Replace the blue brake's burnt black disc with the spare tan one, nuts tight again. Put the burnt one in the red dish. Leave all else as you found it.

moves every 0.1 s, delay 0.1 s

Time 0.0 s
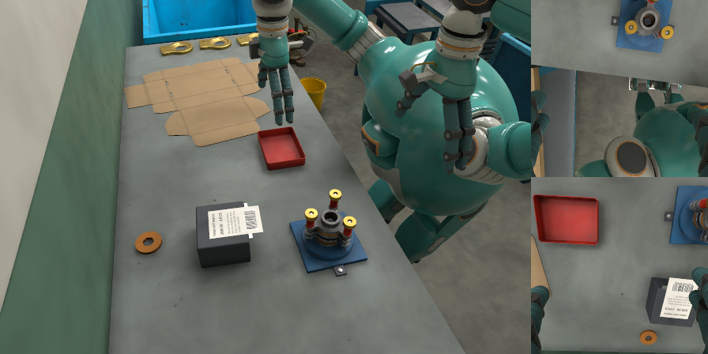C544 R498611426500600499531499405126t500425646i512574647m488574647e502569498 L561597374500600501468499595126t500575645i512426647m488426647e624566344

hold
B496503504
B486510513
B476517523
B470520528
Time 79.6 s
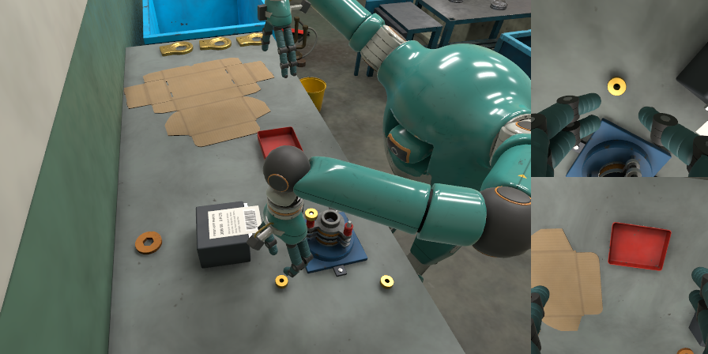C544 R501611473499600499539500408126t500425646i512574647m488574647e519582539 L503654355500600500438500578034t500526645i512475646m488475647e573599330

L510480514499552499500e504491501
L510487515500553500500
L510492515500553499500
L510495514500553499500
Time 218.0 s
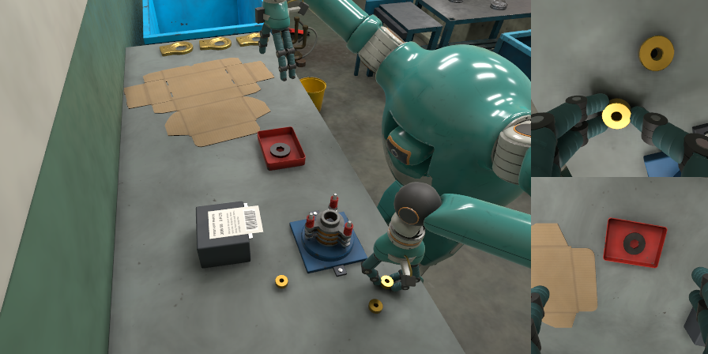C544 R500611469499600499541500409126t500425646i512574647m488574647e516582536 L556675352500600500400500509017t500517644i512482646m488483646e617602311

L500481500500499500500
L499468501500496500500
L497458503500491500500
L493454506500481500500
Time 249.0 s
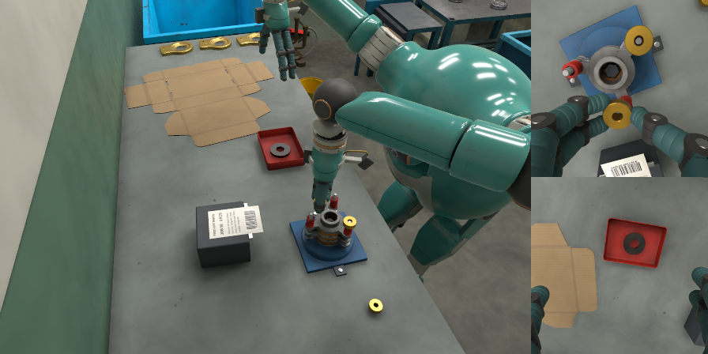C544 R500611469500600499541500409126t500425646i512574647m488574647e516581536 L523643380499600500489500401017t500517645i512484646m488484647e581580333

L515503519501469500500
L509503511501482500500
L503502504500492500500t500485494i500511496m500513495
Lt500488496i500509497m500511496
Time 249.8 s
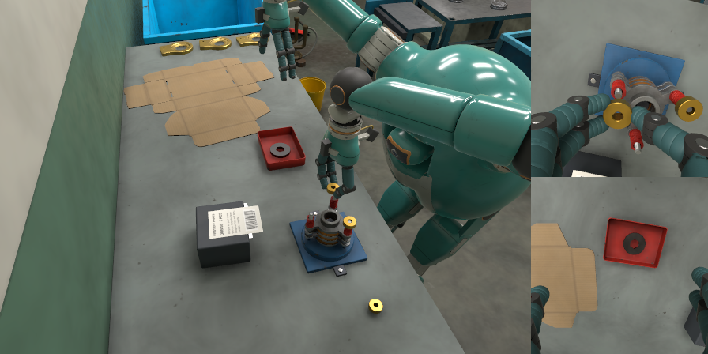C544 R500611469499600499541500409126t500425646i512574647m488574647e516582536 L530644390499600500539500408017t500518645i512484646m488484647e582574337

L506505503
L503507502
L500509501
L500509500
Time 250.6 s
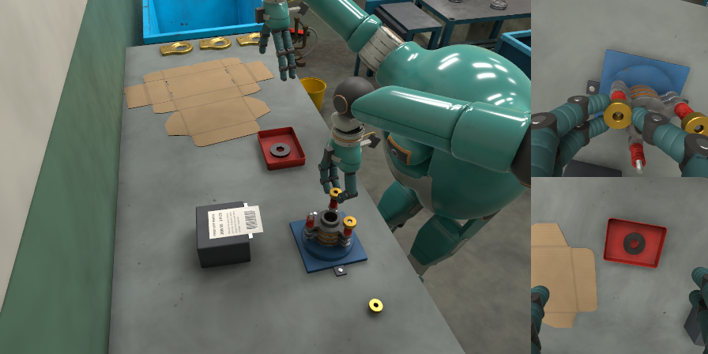C544 R500611469499600499541500409126t500425646i512574647m488574647e516581536 L532648390499600500539501408017t500518645i512484646m488484646e582576336

Lt500486495
L500501500500513500500t500481492i500514495m500515494
L499501500500537500500t500478490i500516494m500518493
L499501500499554499500
L500500500499559500500m500517493e496510496
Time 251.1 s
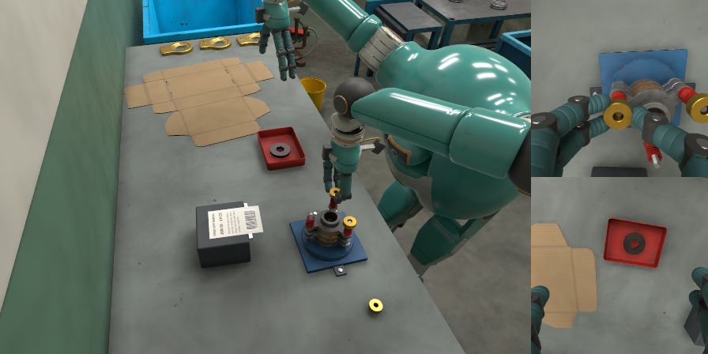C544 R500611469499600499541500409126t500425646i512574647m488574647e516582536 L532648390499600501504501400016t500518645i512484646m488484646e581578335

L500501501500559500500
L500501501499559500500
L500500500499559500500
L500501500499559499500e495511497
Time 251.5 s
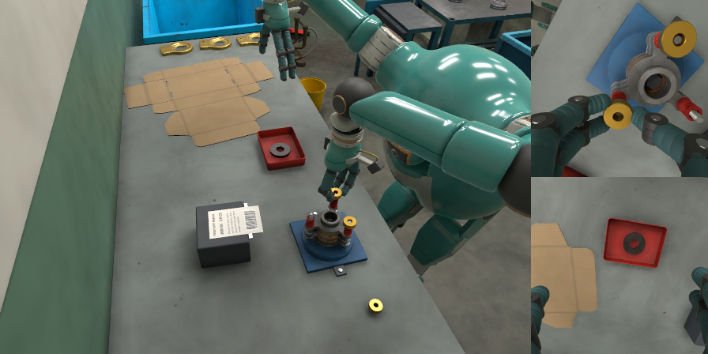C544 R500611469499600499541500409126t500425646i512574647m488574647e516582536 L532649390499600501424500435016t500518645i512484646m488484646e579583333

L500501500499559499500
L501500500500559500500
L501500500500559500500e498508497
L501501500499560500500
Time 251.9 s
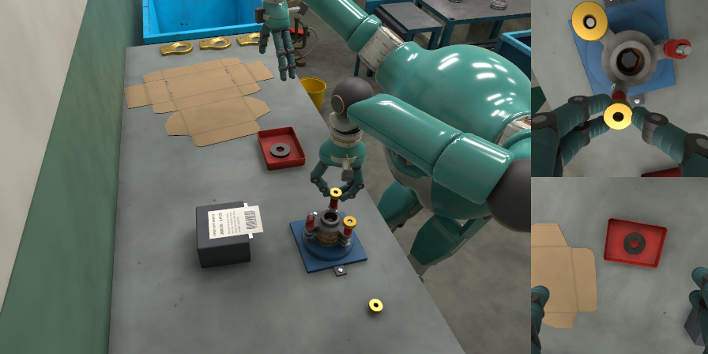C544 R500611469499600499541500409126t500425646i512574647m488574647e516582536 L532649391500600501402500518016t500518645i512484646m488484646e577588331

L501501500499560500500
L501501499500559500500
L501501499500559500500e497510498
L501501499499559500500
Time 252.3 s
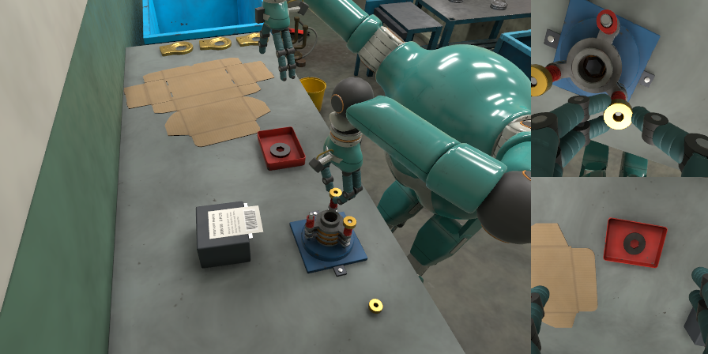C544 R500611469499600499541500409126t500425646i512574647m488574647e516581536 L532649391500600501453499588016t500518645i512484646m488485646e576593330

L500500499499559500500
L500500499500559500500e497509499
L500501499500559500500
L500501499499559500500
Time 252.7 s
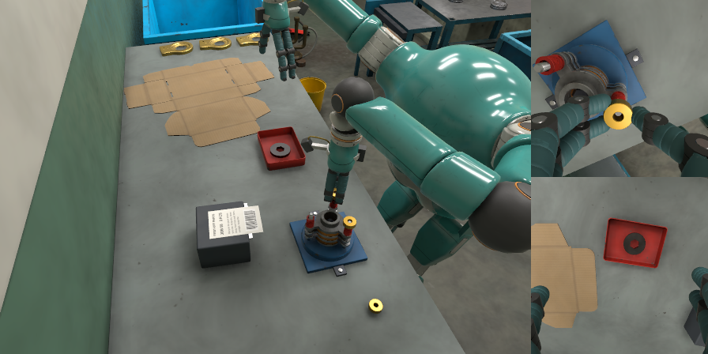C544 R500611469499600499541500409126t500425646i512574647m488574647e516582536 L532649391500600501540499592016t500518645i512484646m488485646e574597329

L500500499499559500500e497509499
L499500499500559500500
L499501499500559500500t500488495i500508497m500509497
L499501499500559500500t500499500i500501500m500501500e497508500
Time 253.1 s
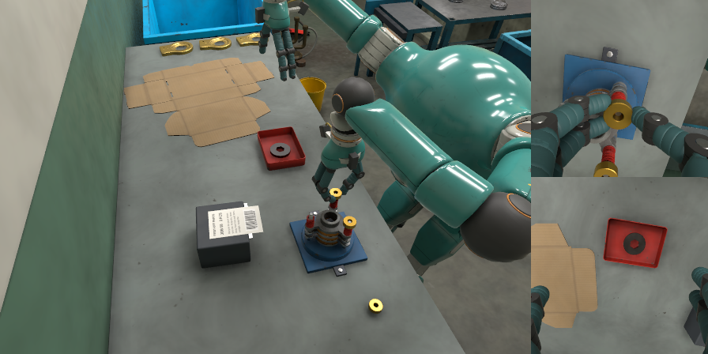C544 R500611469499600499541500409126t500425646i512574647m488574647e516582536 L533649391500600501597500526016t500518645i512484646m488485646e573602329

L499501500500532500500t500501500i500499500m500498500
L499500500500485500500t500502500i500497500m500497500
L500500501500454500500t500503500i500496500m500496500
L500500501500443500500t500505500i500493500m500493500e504489500
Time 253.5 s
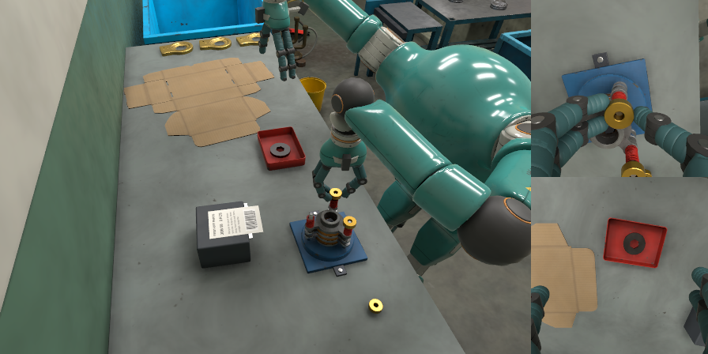C544 R500611469499600499541500409126t500425646i512574647m488574647e516582536 L532649391500600501600500509022t500521645i512482646m488482646e572603329

L499500501500442500500t500506500i500494500
L499500501500442500500t500503500
L500500501501442500500e503491501
L500499500501442501500
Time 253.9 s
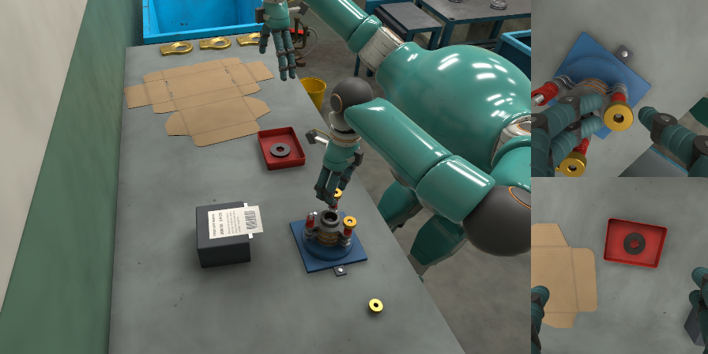C544 R500611469499600499541500409126t500425646i512574647m488574647e516582536 L532649391501600500556499583033t500526646i512476646m488476646e573599329

L499500500500442501500e504489501
L499500500500442500500
L499499500501442500500e503489503
L499500500501443500500
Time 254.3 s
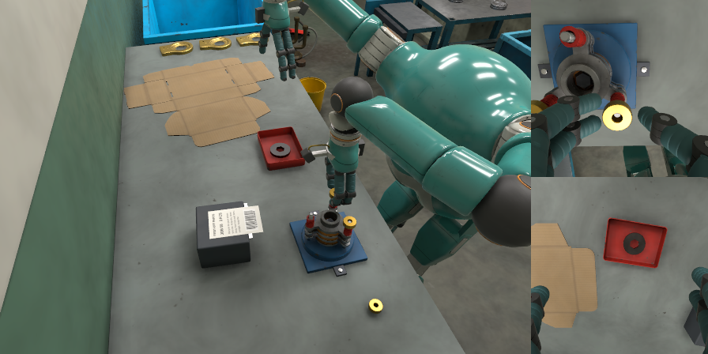C544 R500611469499600499541500409126t500425646i512574647m488574647e516581536 L532649391500600500472500596033t500526646i512476646m488476647e575595330

L500500499500443500500
L500500499500442500500e504488503
L500499499500442500500
L500499499500442500500
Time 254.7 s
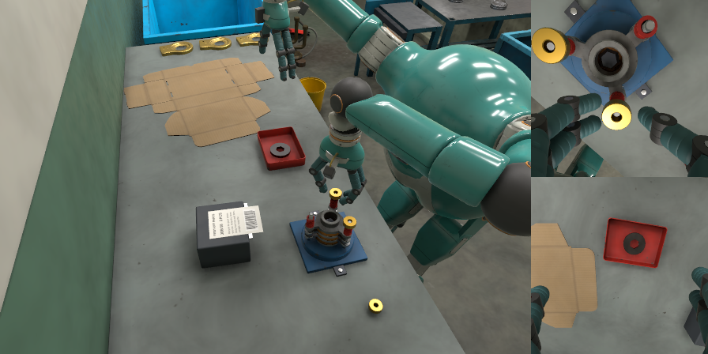C544 R500611469499600499541500409126t500425646i512574647m488574647e516581536 L532649391500600500408500540033t500526646i512476646m488476646e576590331

L500500499501442500500e505489503
L500500499501442501500
L500499499500442501500
L501499499500443500500
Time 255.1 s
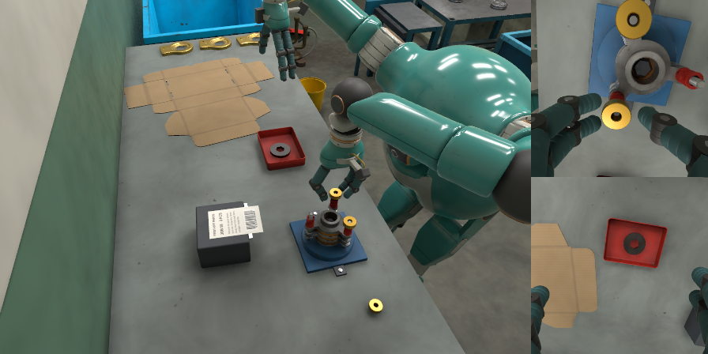C544 R500611469500600499541500409126t500425646i512574647m488574647e516582536 L532648390500600501411500455033t500526646i512476646m488476646e578585332

L501500499500443499500e504487505
L501500500500442500500
L501500500500442501500t500495500i500504500m500505500
L502501500501442500500
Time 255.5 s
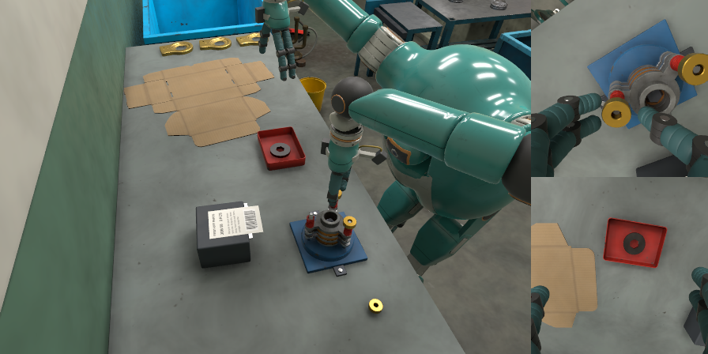C544 R500611469499600499541500409126t500425646i512574647m488574647e516581536 L532648390500600500478500402033t500526646i512476646m488476647e580580334

L501500500501455500500t500495500i500504500e504491504
L500499500500479500500t500495500i500504500m500505500
L500500500500495500500t500495500i500504500m500505500
Li500504500
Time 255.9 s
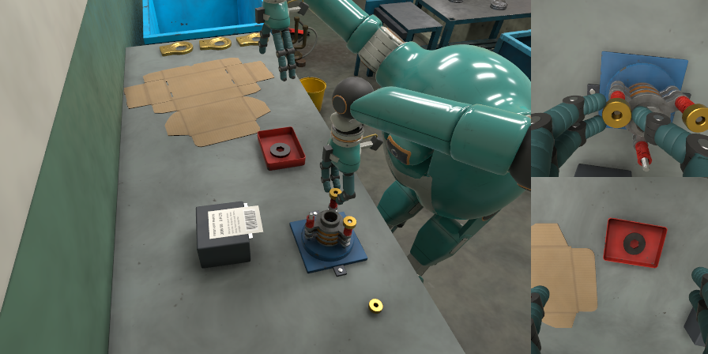C544 R500611469499600499541500409126t500425646i512574647m488574647e516582536 L532648390500600500529500404022t500520646i512480646m488481647e582577336

Lt500499500i500501500m500501500
L500500500500514500500t500490496i500507498m500507497
L500500500500537500500t500482492i500513495m500514495
L499500500499553500500t500477489i500518493m500518493
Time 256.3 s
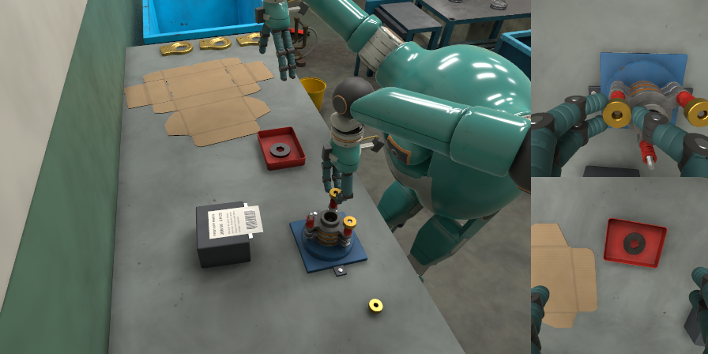C544 R500611469499600499541500409126t500425646i512574647m488574647e516582536 L532648390500600501514501401019t500518645i512482647m488482647e581577335

L499500500499559499500e495509497
L499500501499559499500t500478489i500517493m500518492
L499500501500559500500
L499500501500559500500m500518493
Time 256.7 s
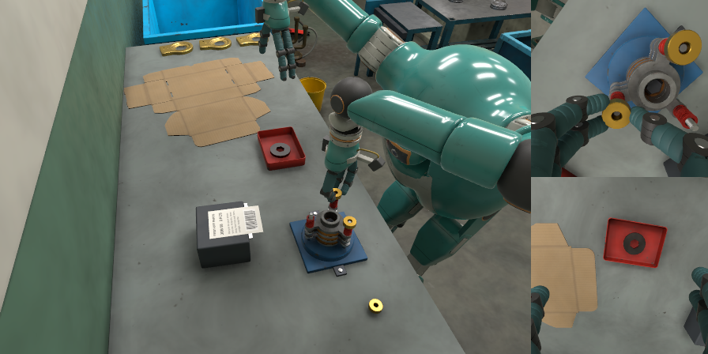C544 R500611469499600499541500409126t500425646i512574647m488574647e516582536 L532648390501600500432500426016t500517645i512483646m488483646e579582333

L500500501500559500500e496509498
L500500501499559500500
L500500501499559500500
L500500501499559499500
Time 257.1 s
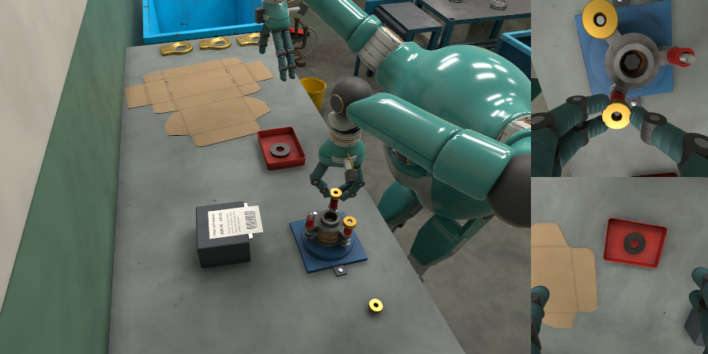C544 R500611469499600499541500409126t500425646i512574647m488574647e516582536 L532649391500600500400500507016t500517645i512483646m488483646e577587332

L501500501500559499500e496508499
L501500501500559500500
L501500500500559500500
L501500500500559500500
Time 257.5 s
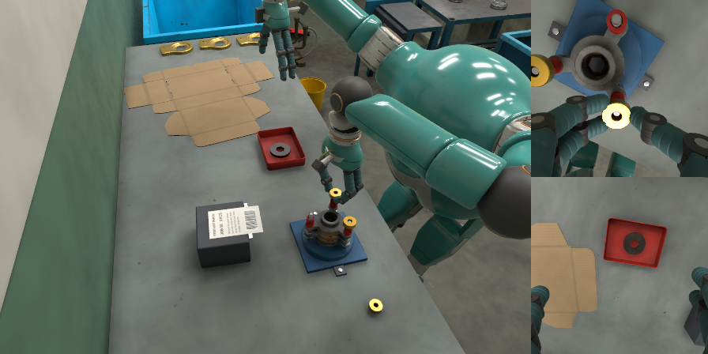C544 R500611469499600499541500409126t500425646i512574647m488574647e516582536 L532649391500600500443500582016t500516645i512483646m488483646e575591331

L501500500499559500500e497508499
L501500499499559500500
L501500499500559499500
L501499499500559499500
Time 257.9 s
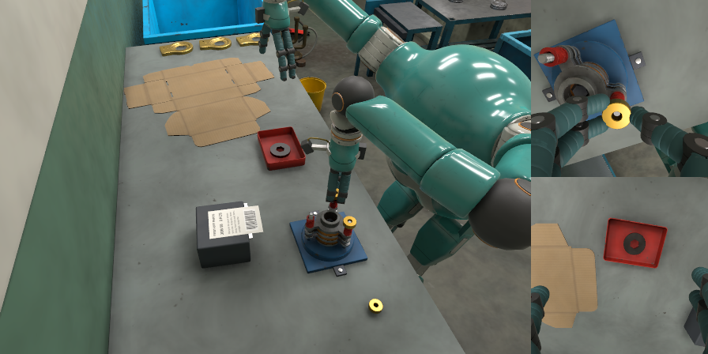C544 R500611469499600499541500409126t500425646i512574647m488574647e516582536 L532649391500600500529500596016t500517645i512483646m488483646e574596330

L501499499500559500500e499507498
L500500499500559500500
L500500498499559500500
L500500498499559500500t500489496i500508497m500509497
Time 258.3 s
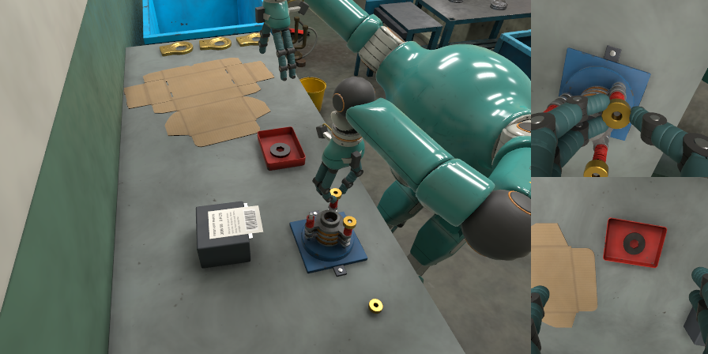C544 R500611469499600499541500409126t500425646i512574647m488574647e516581536 L533649391500600500593500537016t500517645i512483646m488483646e573601329

L499500499499559500500t500499500i500501500m500500501e497508500
L499499499500533499500t500501500i500499500m500498500
L500500500500485500500t500502500i500497500m500497500
L500500501500452500500t500503499i500497499m500496499
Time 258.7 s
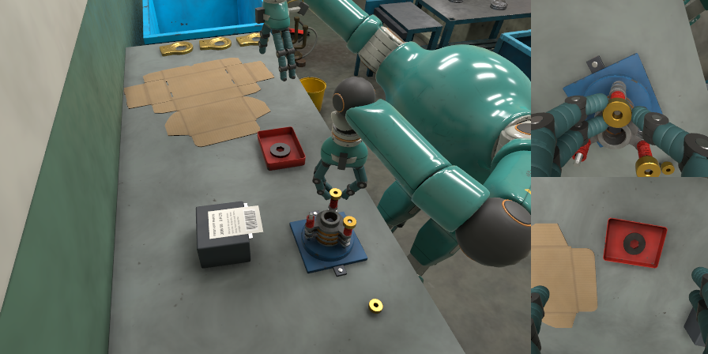C544 R500611469499600499541500409126t500425646i512574647m488574647e516582536 L533648390500600500598500480020t500519646i512481646m488482647e572604329

L500500501501442500500t500506500i500494500m500495500e503490501
L499500501501441501500t500506500
L500500501500441501500i500497501m500497500
L500500501501441500500t500502500m500498500e503489502
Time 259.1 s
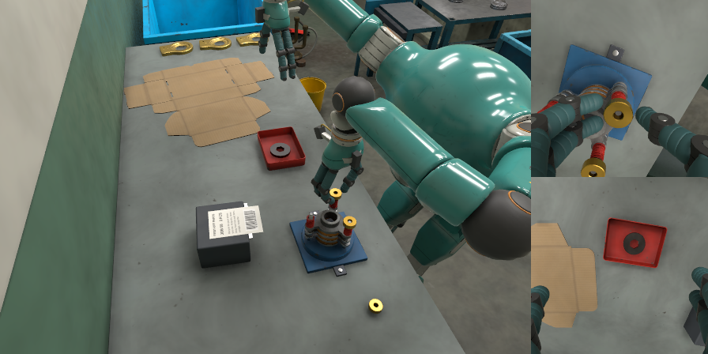C544 R500611469499600499541500409126t500425646i512574647m488574647e516581536 L533649391500600500579500562031t500524645i512476646m488477647e573600329

L499500501501441500500
L499500500500441500500
L499500500500441501500e504489501
L499500500500441501500
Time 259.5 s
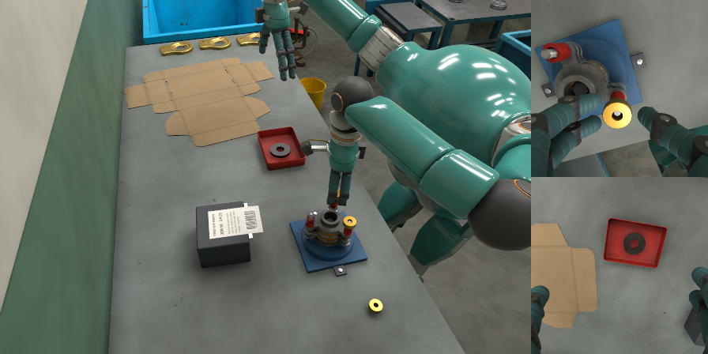C544 R500611469499600499541500409126t500425646i512574647m488574647e516582536 L532649391500600500501500600033t500526645i512476647m488476646e574596330

L499500500501441500500e504487503
L499500499501441500500
L499499499500441501500
L500500499500441501500
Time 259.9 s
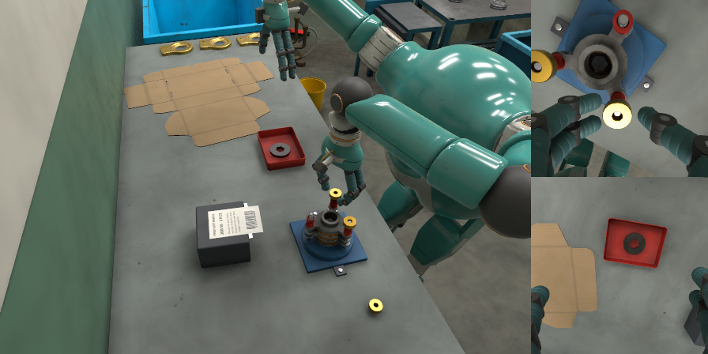C544 R500611469499600499541500409126t500425646i512574647m488574647e516581536 L532648391500600500422500563033t500526645i512476647m488476646e576591331

L500500499500441500500e504490502
L500500499501441500500
L500500499501441501500e505489503
L500500499500441500500
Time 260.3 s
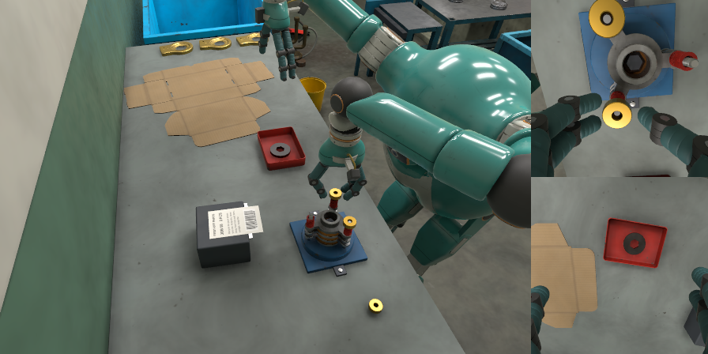C544 R500611469499600499541500409126t500425646i512574647m488574647e516581536 L532649391500600500402500478033t500526645i512476647m488476646e577587332

L501500499500441500500
L501500499500441501500e505488504
L501500499500441501500
L501500500501441500500t500496500i500505500m500505500e505487505
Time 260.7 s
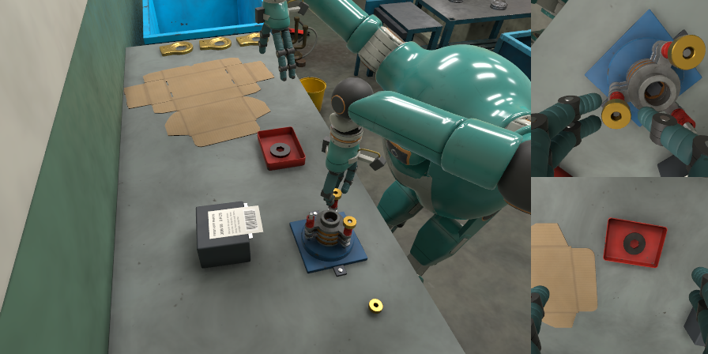C544 R500611469499600499541500409126t500425646i512574647m488574647e516582536 L532649390500600500456500410033t500526645i512476647m488476646e579582333

L501500500501441500500
L501499500500455500500t500496500i500505500
L501500500500479500500t500496500i500505500m500505500
L500500500t500496500i500501500m500505500
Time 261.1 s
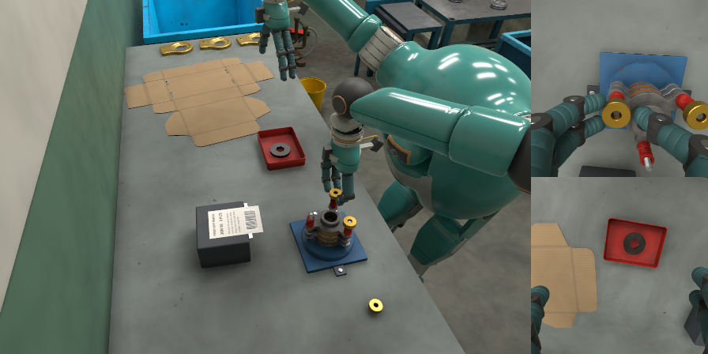C544 R500611469499600499541500409126t500425646i512574647m488574647e516581536 L533648390500600500528500404024t500522645i512480647m488480647e581577335

Lt500496500m500505500
L500500500500500500500t500499499i500503499m500502499
Lt500491497i500510497m500508497
Lt500485494i500515495m500513495
L500500499500513500500t500485494i500513495
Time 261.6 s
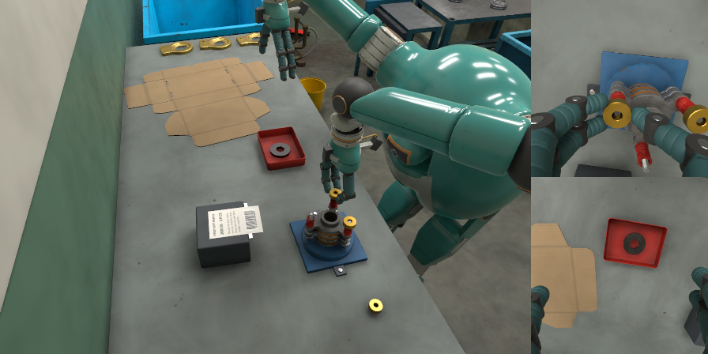C544 R500611469499600499541500409126t500425646i512574647m488574647e516581536 L532649390500600500529500404019t500518645i512482647m488482646e581577335

L499500499500537500500t500485494i500513496m500513496
L498500499499554500500e496510496
L498500500499559500500
L499500500499559499500t500485494i500514495m500514495
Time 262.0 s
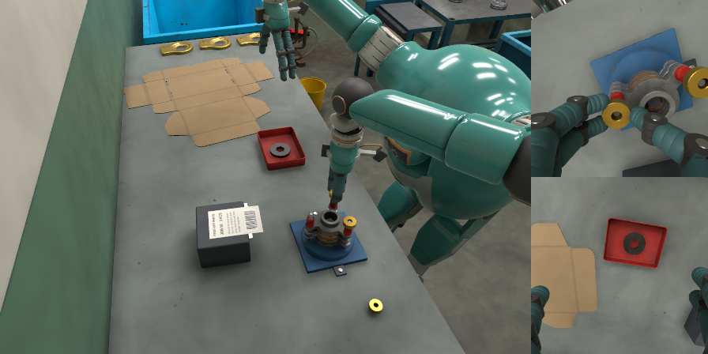C544 R500611469499600499541500409126t500425646i512574647m488574647e516581536 L532649390500600500471500404017t500517645i512483647m488483647e580580334

L499500500500559499500t500482492i500516494m500515494e496509497
L499500501500559500500t500481491m500517493
L499500501499559500500
L499500501499559500500t500480491i500517493
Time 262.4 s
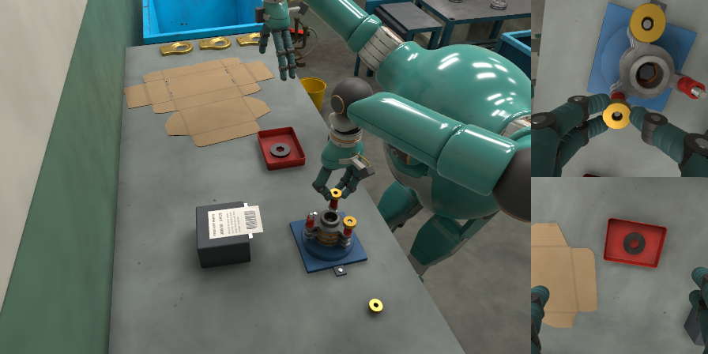C544 R500611469499600499541500409126t500425646i512574647m488574647e516581536 L532649390500600500407500463016t500517645i512484647m488483646e578585332

L500500501500559499500e495511498
L500500501500559499500t500479490m500518493
L500500501500559500500i500517493e498507498
L501500501500559500500
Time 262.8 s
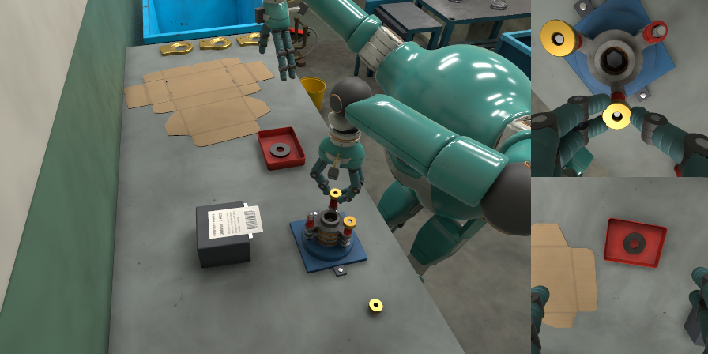C544 R500611469499600499541500409126t500425646i512574647m488574647e516582536 L532649391501600500413500550016t500517645i512484646m488483646e576590331

L501500501499559500500
L501500500499559500500
L501500500500559500500
L501500500500559499500e498508498
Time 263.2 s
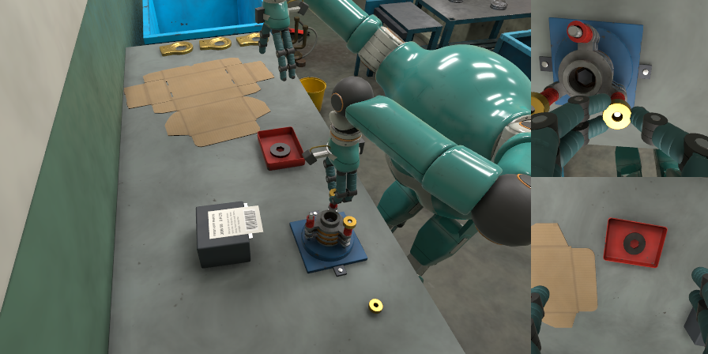C544 R500611469499600499541500409126t500425646i512574647m488574647e516582536 L532649391500600500484500599016t500517645i512484646m488483646e575594330

L501500499499559499500
L501500499499559500500
L501500499500559500500
L501500498500559499500e499508498
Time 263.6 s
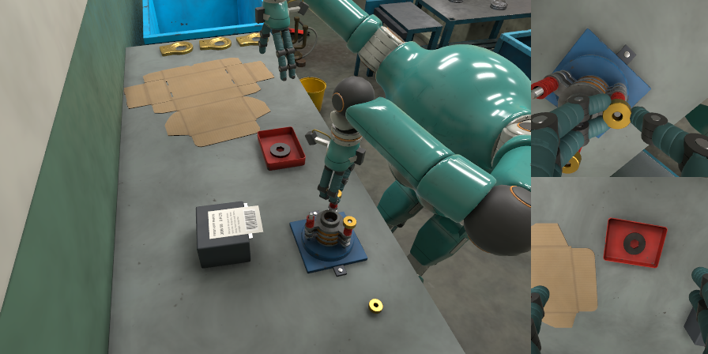C544 R500611469499600499541500409126t500425646i512574647m488574647e516581536 L533649391500600500567500574016t500517645i512484646m488483646e573599329

L500500498499559499500
L500500498499559500500t500489496i500509497m500509497
L500500498499559500500t500499500i500500501m500500501
L499500499500532500500t500501500i500499500m500498500
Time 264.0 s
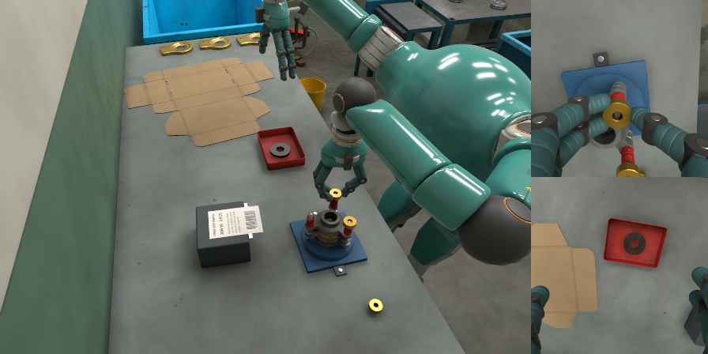C544 R500611469499600499541500409126t500425646i512574647m488574647e516581536 L533649391500600500600500493017t500518645i512484647m488483646e572603329

L500500499500485499500t500502500i500498500m500497500e501495500
L500500500500453500500t500503499i500497499m500496499
L500500501500442501500t500506500i500494500m500494500
L500500501501441501500t500507500i500493499e503489502
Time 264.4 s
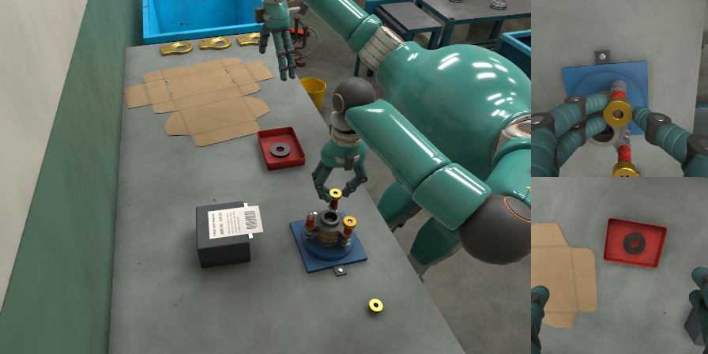C544 R500611469499600499541500409126t500425646i512574647m488574647e516581536 L533649391500600500598500521024t500521645i512480647m488480646e572603329

L499500501501441500500t500504501i500495500
L499500501501441500500i500498500
L499500501500441501500e503488502
L499500500500441501500
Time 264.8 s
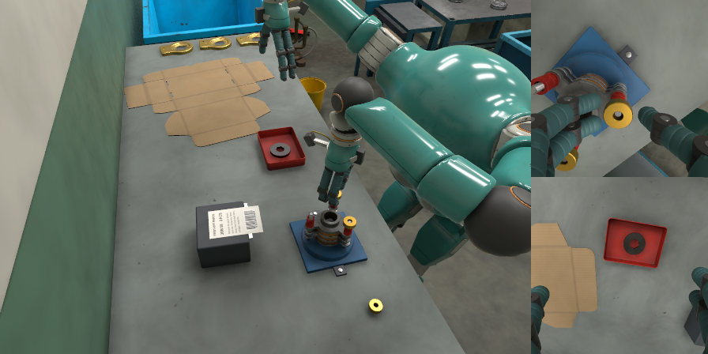C544 R500611469499600499541500409126t500425646i512574647m488574647e516582536 L532649391500600500544500590033t500526646i512475647m488476647e573599329

L499500500501441501500
L499501500501441500500e503490502
L499500500501441500500
L499499500500441501500
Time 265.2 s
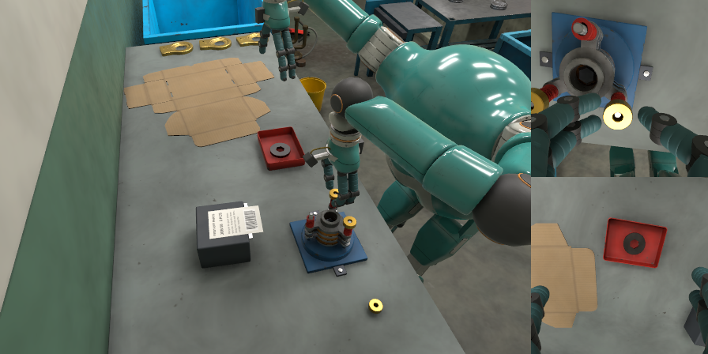C544 R500611469499600499541500409126t500425646i512574647m488574647e516582536 L532649391500600500457500590033t500526646i512475647m488476647e575594330

L500500499500441500500e504488503
L500500499501441500500
L500500499500441501500
L500500499500442501500
